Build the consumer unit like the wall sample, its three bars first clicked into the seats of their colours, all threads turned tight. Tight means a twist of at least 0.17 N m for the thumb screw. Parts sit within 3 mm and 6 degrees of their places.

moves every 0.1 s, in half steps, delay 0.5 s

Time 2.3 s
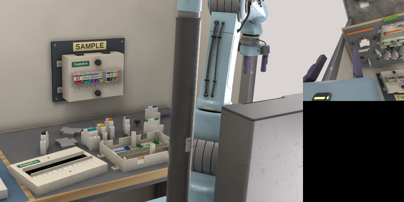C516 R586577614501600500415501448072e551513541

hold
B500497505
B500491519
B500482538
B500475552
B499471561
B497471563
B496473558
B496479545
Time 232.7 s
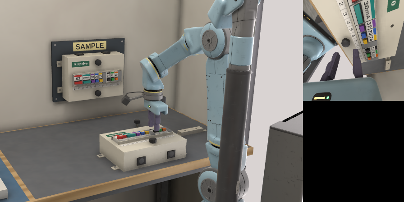C516 R504622599500600501455500589035e548538538

R493500554500434500500
R493500554501434502500
R493500551501434502500
R493500551500434500500
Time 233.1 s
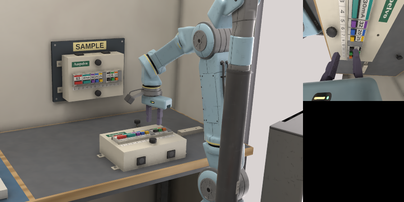C516 R503622610500600500420500559035e543539546

R493500551500436500500
R492500552501436502500
R494500552501434502500
R493500554500434500500
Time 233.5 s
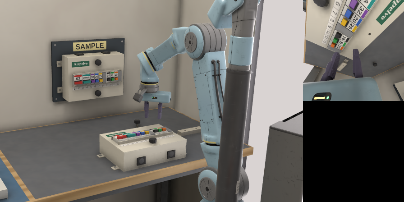C516 R502622623500600500400500508035e537543556

R492500552500434500500
R492500552501434502500
R493500551501434502500
R493500551502436499500
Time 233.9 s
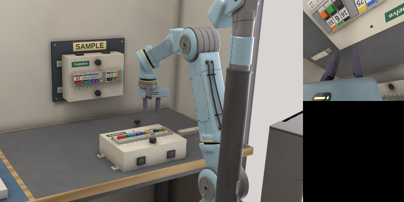C516 R500622634500600500408500460035e535546566

R493502551500436500500
R494504552501434502500
R494506552501434502500
R492508552500434500500
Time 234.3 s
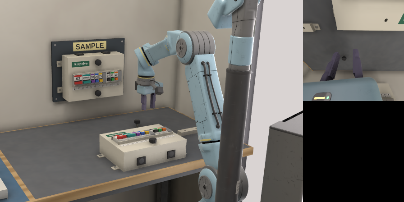C516 R499622646500600500438500421035e534551576

R493512551500436500500
R494516548501434502500
R496520547501436502500
R494526544500436500500
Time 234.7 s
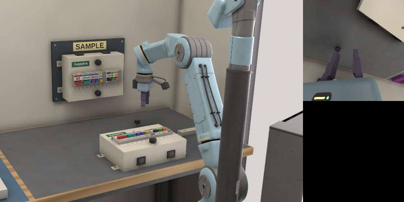C516 R497622657500600501483501401035e534558586

R495534538500434500500
R495540531501434502500
R497542523503440501500
R498542513502448499500
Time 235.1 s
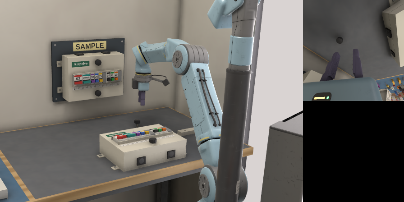C516 R496625668500600501532500405035e533567597

R501536506500462500500
R499530503500476500500
R498516501500488500500
hold
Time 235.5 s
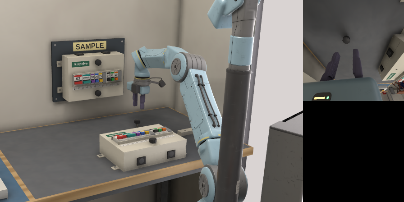C516 R495631675500600501568500427035e533573603

hold
R502514503
R503528505
R502530503
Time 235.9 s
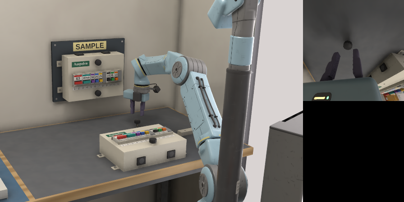C516 R495640677501600501588500452035e534577606

R500524500
R500520500
R500514500
R498506501
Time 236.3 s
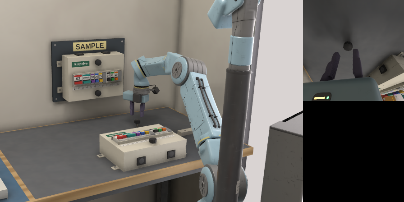C516 R495642677501600501588500452035e534578607

R497502502
hold
hold
R500500500500498500482
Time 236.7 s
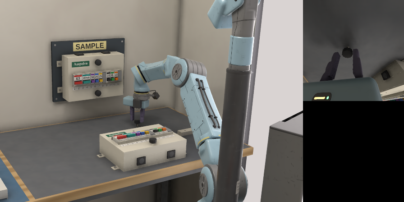C516 R495647678501600501588500452035e534579608

hold
hold
hold
hold
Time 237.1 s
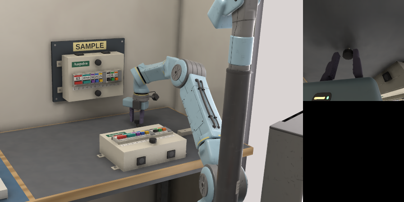C516 R495648678501600501588500452035e534579608

hold
hold
R500500500500500500490
hold
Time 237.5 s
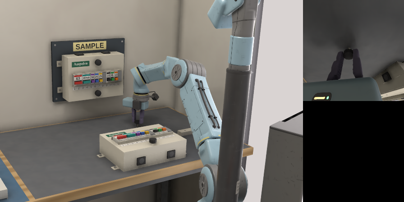C516 R495648678501600501588500453024e534579608

hold
hold
hold
R500492500
R500482496
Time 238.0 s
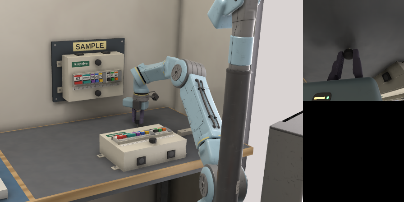C516 R495648678501600501588500453023e534579608

R499472479500494500500
R499468459500488500500
R499466436500482500500
R497464418500478500500
R496464409500476500500
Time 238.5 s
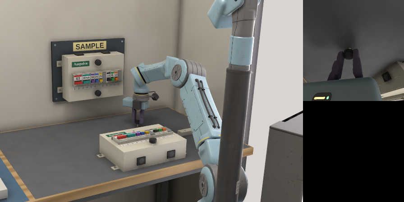C516 R495647678501600501588500453023e534579608

R497466406500476500500
R497468406500476500500
R497468406498476501500
R496470404497476499500
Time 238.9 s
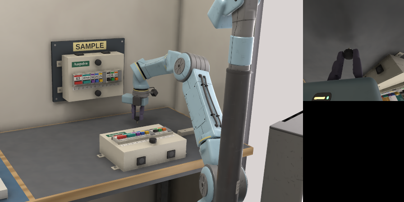C516 R494640667501600501593500462023e537567598

R497472406499476498500
R497476413500478500500
R497482422498480501500
R499498444497486499500
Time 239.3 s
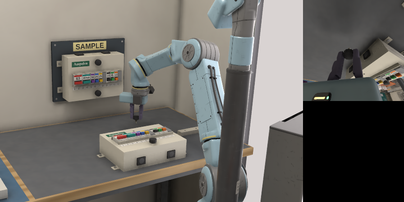C516 R493633647500600502598500480023e542554583

R498512466499490498500
R498512485
R500504496
hold
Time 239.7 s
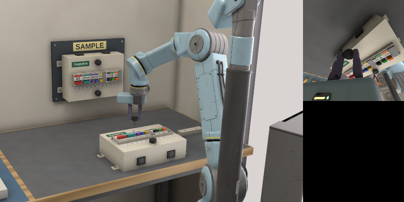C516 R492627627500600502600500497023e544546569

hold
hold
R499506503
R499512505501500502500
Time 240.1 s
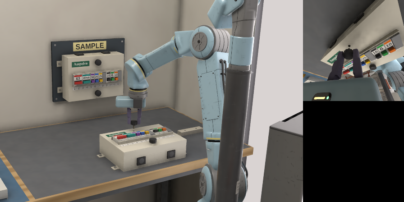C516 R492628621501600501600499504023e544545567

R500514504
R501512502
R500510500e503504510
R500512500
R500510500
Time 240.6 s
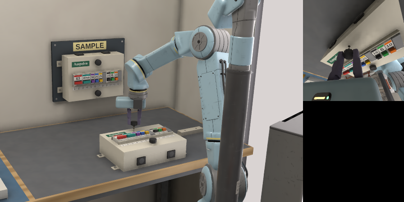C516 R492629621501600501600499503023e544545567

R500508500
hold
hold
R500500496500544500506
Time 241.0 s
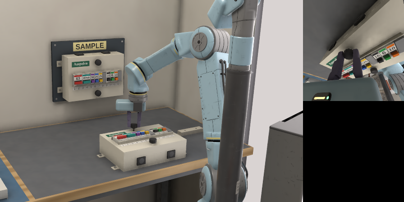C516 R492632621500600501600500504023e545546569

R499500491500586500500
R497500490500602500500
R494500490500602500500
R492502491500604500500
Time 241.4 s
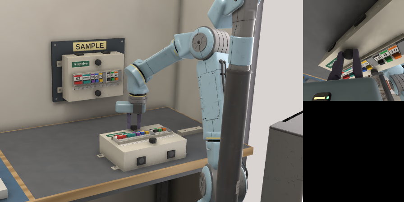C516 R492633621500600501600500504023e545546569

R490502495500602500500
R488502496500604500500
R487502498501604502500
R487502501501604502500
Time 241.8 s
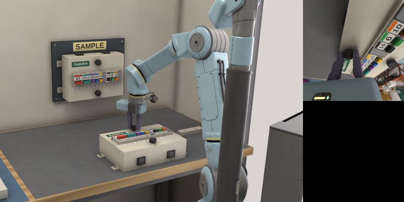C516 R492633619500600501579500438023e542545566

R486502504500602500500
R485502507500602500500
R486502508500604500500
R488502512500604500500
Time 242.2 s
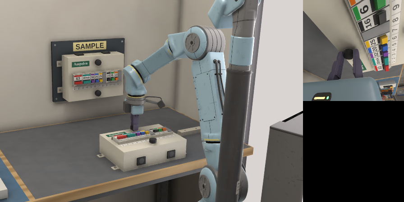C516 R490633618500600501513501401023e538545563

R489502513500604500500
R491502517500608500500
R494502518503606501500
R497502518503606501500
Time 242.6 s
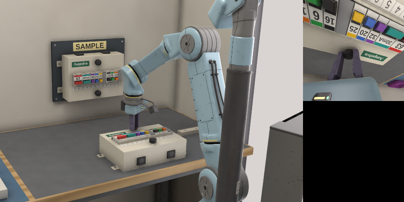C516 R488633618500600501439501421023e534545562

R500502519500608500500
R503502517500608500500
R506502517502606499500e491502501
R509502515502608499500
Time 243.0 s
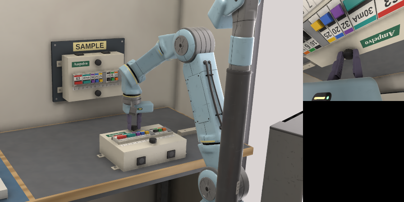C516 R486633620500600501401500488023e531546561

R511502514502610499500
R512502512502612499500
R514502508502610499500
R511502507502588499500
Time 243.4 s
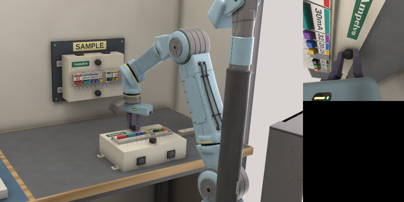C516 R486633622500600500417500555023e528546561

R508502505502546499500
hold
hold
R503502505502500499510
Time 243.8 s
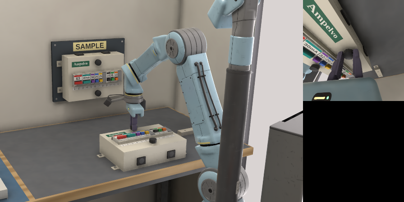C516 R488633623500600501494499600023e525547559

R504502507500492500506
R497502507500452500500
R488500500502410499500
R486500497502392499500
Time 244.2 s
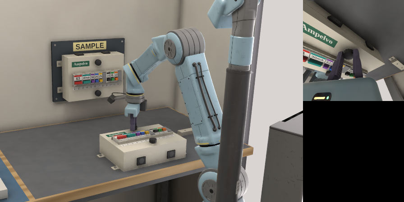C516 R489633624500600501514499599023e524547558

R487500494500390500500
R490500492500388500500
R491500489500390500500
R494500487500388500500
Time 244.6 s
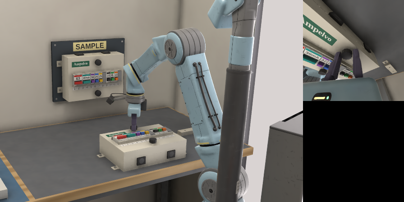C516 R489633624500600501491499600029e525547560

R496500486500390500500
R499500487500390500500
R502500487500392500500
R504500488500394500500
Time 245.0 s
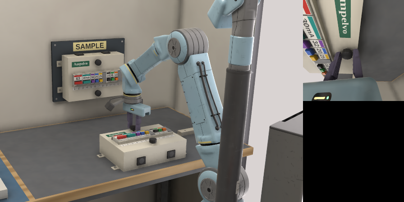C516 R486633623500600501414499551029e528547562

R507500489502394499500
R508500490502392499500
R511500491500392500500
R510500494500396500500
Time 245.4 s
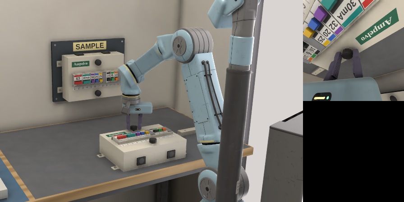C516 R485633620500600501402500482029e530546562

R512500497500396500500
R513500499500400500500
R513500502500400500500
R512500504500398500500
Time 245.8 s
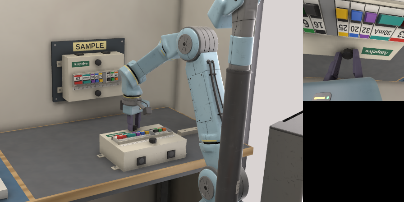C516 R487633618500600501453501412029e535545562

R511500507500398500500e521502515
R509500507500408500491
R503500505500446500500
R498500504500490500500
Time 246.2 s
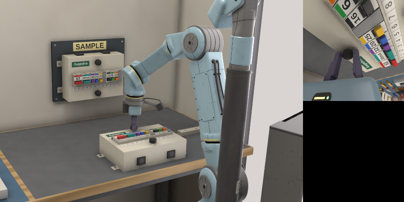C516 R490633617500600501518501402029e538545563

R495500496500544500500
R491500493500584500500
R490500495500602500495
R488500496500606500500
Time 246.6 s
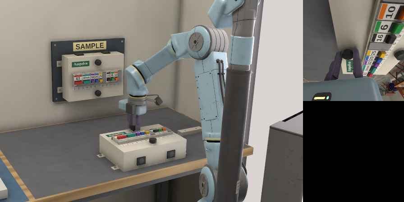C516 R492633619500600501578501437024e542545566

R487500498500606500500
R488500500500602500500
R488500503500604500500
R489500504501604502500
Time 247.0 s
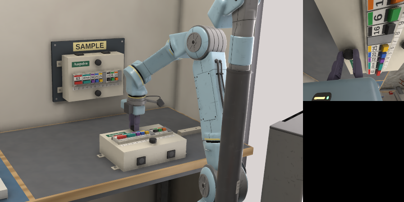C516 R490633618500600501538501408023e539545564

R489500509501604502500
R492500510500604500500
R493500511500606500500
R494500513501608502500
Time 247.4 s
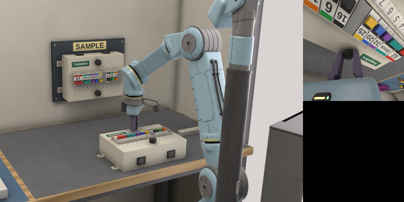C516 R488633618501600501462501407023e536545563

R497500514501608502500
R499500514500608500500
R502500515501606502500
R504500514501608502500
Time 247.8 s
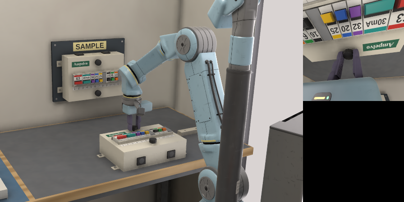C516 R486633619501600501408501462023e532546562

R507500512500612500500
R509500511500612500500
R512500509501614502500e494502494
R513500506500612500500e496500493
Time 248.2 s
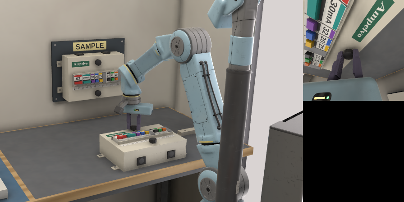C516 R486633622500600501408500539023e528546561

R514502503500612500500
R513502502500608500500
R512502497500606500500
R511502496500606500500
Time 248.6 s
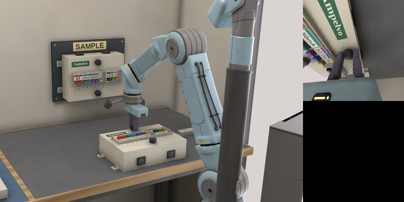C516 R488633623500600501458499591023e526547560

R508502498500576500500
R504502500500532500500
hold
hold
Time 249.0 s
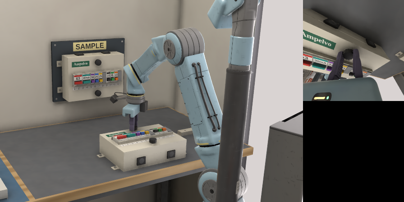C516 R490633623500600501548499588023e523547557

R504502502500500500510
R504502502500492500506
R498500504500454500500
R491498505500414500500
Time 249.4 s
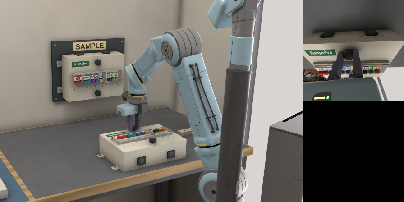C516 R491633623500600501575499567023e522547556

R488498507500394500500
R489500504500394500500
R487502501500392500500
R487500498500390500500
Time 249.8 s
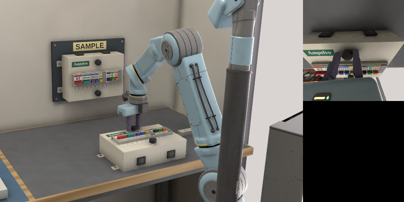C516 R491634623500600501565499576029e523547556

R488500496500388500500
R489500493500388500500
R489500490500386500500
R493500488500388500500
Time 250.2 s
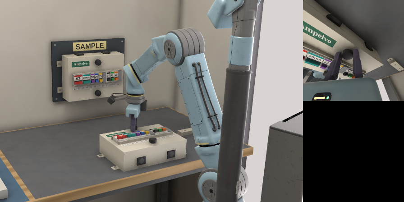C516 R489634624500600501501499600029e524547559

R496500489500390500500
R497500488500390500500
R501500486500392500500
R503500486500392500500
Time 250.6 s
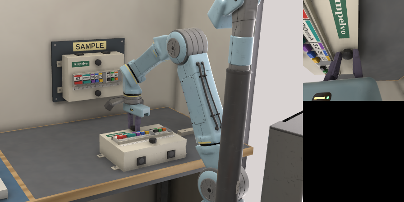C516 R486634623500600501419500559029e527547561

R506500487500392500500
R508500490500394500500
R509498492500396500500
R510500494500396500500
